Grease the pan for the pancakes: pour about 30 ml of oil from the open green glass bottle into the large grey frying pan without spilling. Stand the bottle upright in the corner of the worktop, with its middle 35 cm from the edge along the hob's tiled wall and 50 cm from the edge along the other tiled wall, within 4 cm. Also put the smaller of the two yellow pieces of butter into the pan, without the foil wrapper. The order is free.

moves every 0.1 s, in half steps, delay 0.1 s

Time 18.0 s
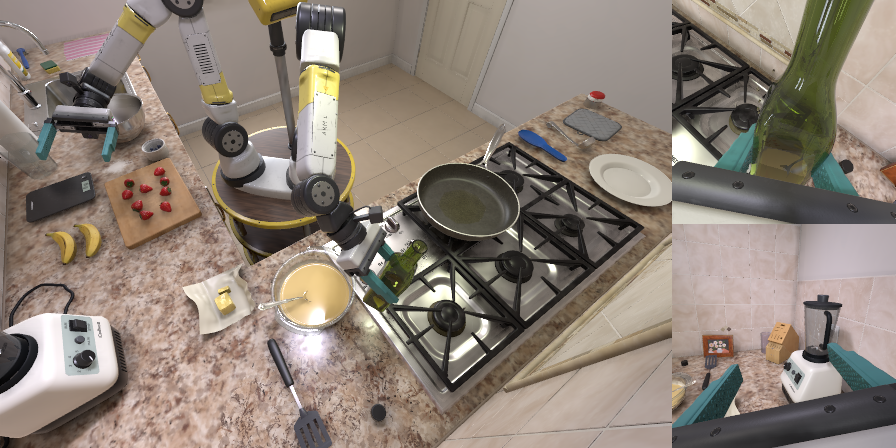C554 R347611384521510403406474477110e401561485 L530648316563566460450497414058e492564422

L405498442495532491500
L404500447494530494500
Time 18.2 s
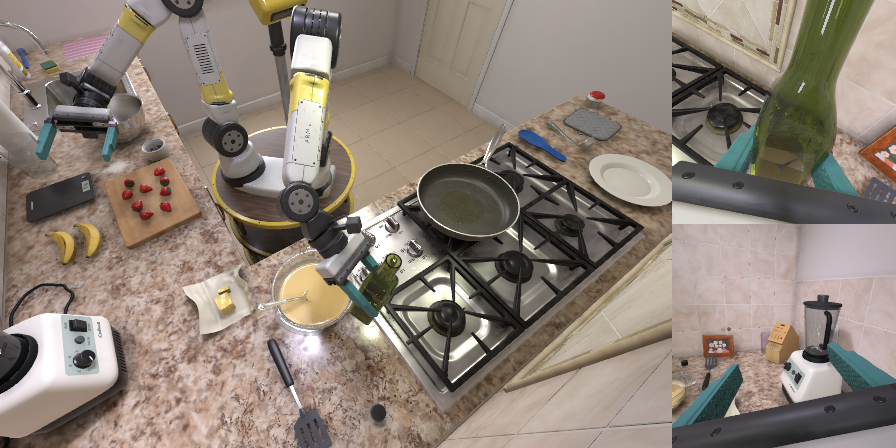C554 R347611384521510403406474477110e401561485 L520649308561562451439498421058e490564419

L402500448492530493500
L401500451492530493500
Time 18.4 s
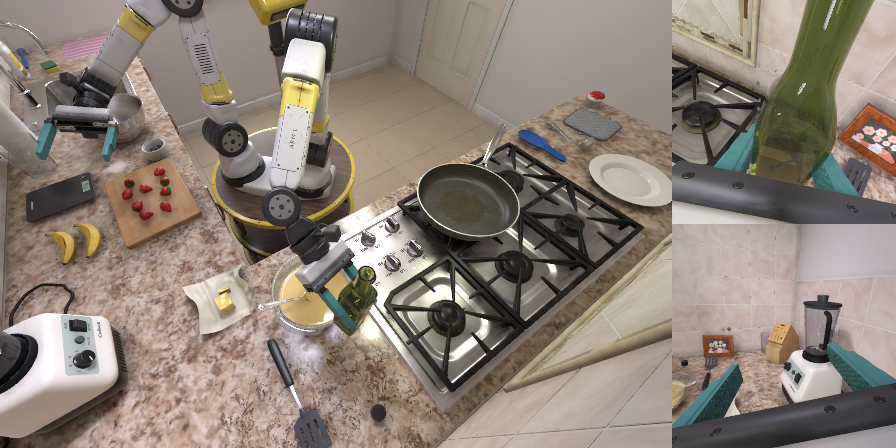C554 R347611384521510403406474477110e401561485 L509649302557560443431497428058e488565417

L401500451494530494500
L399502452494530494500
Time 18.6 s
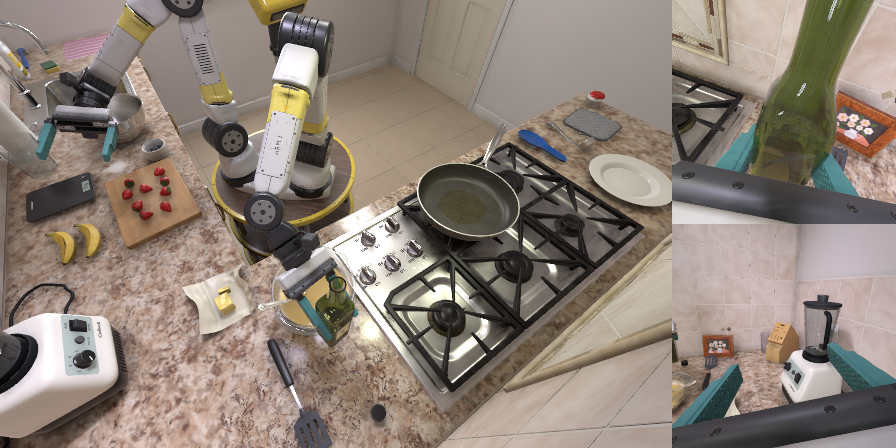C554 R347611384521510403406474477110e401561485 L498649296551557435423497437058e485566414

L402504453494530494500
L401508455494528494500
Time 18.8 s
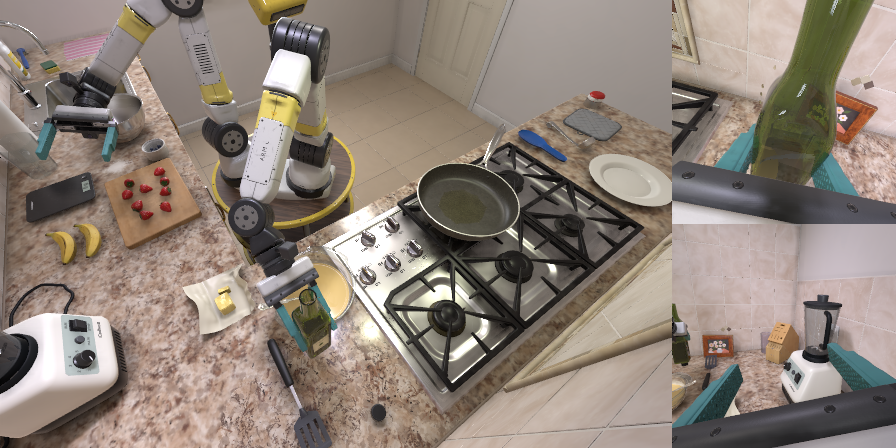C554 R347611384521510403406474477110e401561485 L487650291545554429416498446058e483567411

L400516458495524496500
L401524460496520497500
